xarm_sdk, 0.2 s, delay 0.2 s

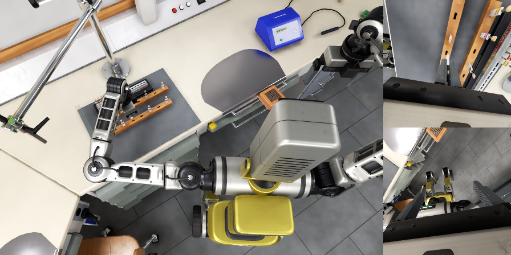R 295 -172 427, 0 0 -100, 0 -100 0, 110. L 337 490 91, 0 0 -100, 83 56 0, 4. Base. Camera -135 212 1033, 40 1 -92, 3 -100 0
right.set_servo_cartesian([294.9, -171.9, 426.7, -180.0, 0.0, 0.0])
right.set_gripper_position(850)
left.set_servo_cartesian([336.9, 490.2, 91.3, 179.8, -0.1, 124.0])
left.set_gripper_position(30)
base.move(0.0, 0.0, 0.0)

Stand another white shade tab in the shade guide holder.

right.set_servo_cartesian([295.0, -171.9, 426.7, -180.0, 0.0, 0.0])
left.set_servo_cartesian([395.4, 533.1, 131.1, 179.9, -0.1, 123.9])
left.set_gripper_position(0)
